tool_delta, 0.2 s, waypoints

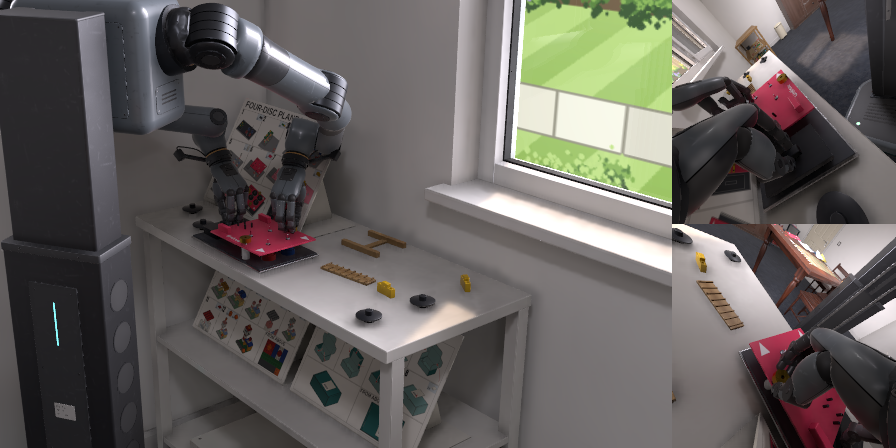R -101 785 2151, 0 100 0, -36 0 -93, 18, tips 17 30 123, 25 64 124, 6 65 124, -13 41 58. L -260 802 2238, 0 100 0, -63 0 77, 9, tips 17 -33 123, 24 -57 125, 6 -58 125, -14 -43 56. Base. Camera 849, 0 34 94, 100 0 0

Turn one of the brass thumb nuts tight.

R498500500501500556485t502519494i499493498m500492497r500500500 L500501504500500500491t503481494i499511496m500506498r500500500 B500500500
